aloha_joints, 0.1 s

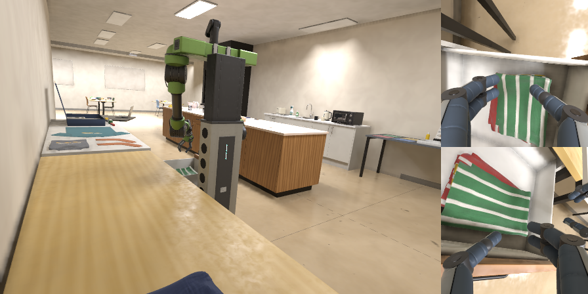R joints 12 -25 113 14 -100 -41, 337 -163 806, 44 53 -73, 76 21 61, 39, tips 0 -29 146, 12 27 147, -12 27 147. L joints -37 12 84 15 -73 117, 495 -72 827, 23 24 -94, -4 -96 -26, 46, tips 0 32 146, 12 -31 147, -12 -31 147. Torso joints 675. Base. Camera -1294 899 1309, 78 -59 -21, -59 -80 7
[-0.651, 0.209, 1.467, 0.267, -1.279, 2.048, 0.36, 0.000, 0.032, 0.146, 0.012, -0.031, 0.147, -0.012, -0.031, 0.147, 0.207, -0.438, 1.977, 0.236, -1.744, -0.717, 0.31, 0.000, -0.029, 0.146, 0.012, 0.027, 0.147, -0.012, 0.027, 0.147, 0.675, 0.000, 0.000, 0.000]

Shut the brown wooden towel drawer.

[-0.590, 0.219, 1.508, 0.311, -1.348, 2.006, 0.36, 0.000, 0.032, 0.146, 0.012, -0.031, 0.147, -0.012, -0.031, 0.147, 0.340, -0.340, 1.927, 0.244, -1.774, -1.005, 0.32, 0.000, -0.028, 0.146, 0.012, 0.027, 0.147, -0.012, 0.027, 0.147, 0.675, 0.000, 0.000, 0.000]
